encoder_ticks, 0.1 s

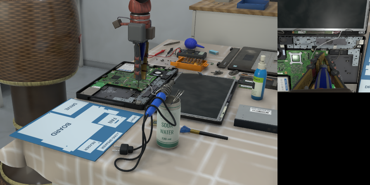R joints 40 30 40 87 0 23 -19, 445 -346 63, 0 0 -100, -36 -93 0, 10. Torso joints 265. Base. Camera 416 -1443 457, 2 92 -39, 100 -2 1
2502,2390,2504,3035,2045,2310,1835,10,265,0,0,2048

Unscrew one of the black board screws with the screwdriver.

2499,2390,2505,3036,2043,2308,1498,1,265,0,0,2048
